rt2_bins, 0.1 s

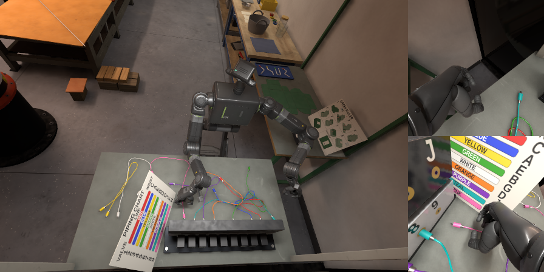R 580 -285 907, 34 10 -93, 0 -99 -11, 13, tips 17 27 107, 17 67 108, 6 44 70, -10 41 63, -21 40 57. L 540 362 964, 29 -19 -94, -24 -96 12, 14, tips 17 -27 106, 17 -68 108, 6 -43 74, -10 -40 66, -22 -39 60. Base. Camera 870 -355 2057, -56 14 -81, 3 99 15

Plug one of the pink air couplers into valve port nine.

0 127 128 128 127 128 128 216 128 128 128 128 128 128 128 128 129 128 128 128 128 128 128 128 128 128 128 128 128 218 128 128 128 128 128 128 128 128 128 128 128 128 128 128 128 128 128 128
